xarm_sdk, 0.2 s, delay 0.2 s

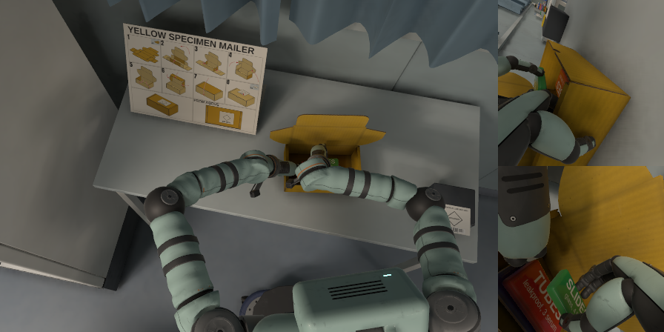R 527 -83 889, -4 -38 -92, 100 -9 -1, 31, tips 13 18 104, 18 62 105, 3 62 104. L 537 21 828, 37 -4 -93, 6 100 -2, 4, tips 13 -33 103, 16 -49 104, 4 -50 104. Base. Camera 94 169 2070, 35 -3 -94, -7 -100 0
right.set_servo_cartesian([526.8, -83.5, 888.7, -179.6, 22.6, 84.9])
right.set_gripper_position(327)
right.move_thumb(12.8, 18.3, 104.0)
right.move_index(17.7, 61.6, 105.1)
right.move_middle(3.4, 62.1, 104.4)
left.set_servo_cartesian([536.9, 21.5, 828.4, -178.9, 21.7, 176.9])
left.set_gripper_position(43)
left.move_thumb(12.7, -32.6, 102.7)
left.move_index(15.8, -48.7, 103.9)
left.move_middle(4.0, -49.7, 104.4)
base.move(0.0, 0.0, 0.0)

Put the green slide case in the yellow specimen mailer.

right.set_servo_cartesian([527.2, -83.9, 847.8, -180.1, 22.0, 84.6])
right.set_gripper_position(170)
right.move_thumb(13.7, 32.3, 100.8)
right.move_index(17.1, 50.9, 102.8)
right.move_middle(3.5, 58.4, 103.5)
left.set_servo_cartesian([536.8, 20.8, 828.5, -178.9, 21.7, 176.9])
left.set_gripper_position(5)
left.move_thumb(15.2, -52.6, 93.5)
left.move_index(17.2, -35.1, 97.9)
left.move_middle(4.2, -42.1, 101.2)
base.move(0.1, 0.1, 0.0)
